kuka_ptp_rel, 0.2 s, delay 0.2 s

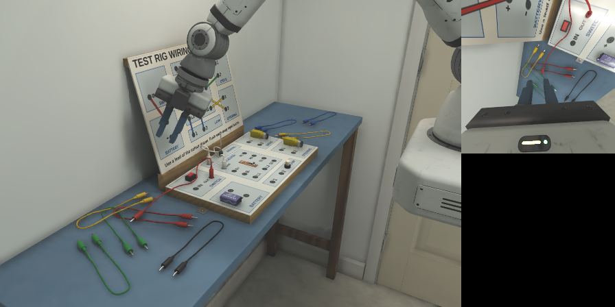R joints -25 39 99 23 17 71, 638 298 1013, 34 28 -90, -84 -35 -42, 22. Torso joints 613. Base. Camera 91 908 1346, 48 -77 -43, -85 -53 0

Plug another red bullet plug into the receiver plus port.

PTP_REL {A1 -0.22, A2 1.95, A3 -2.95, A4 -1.04, A5 2.89, A6 5.01}
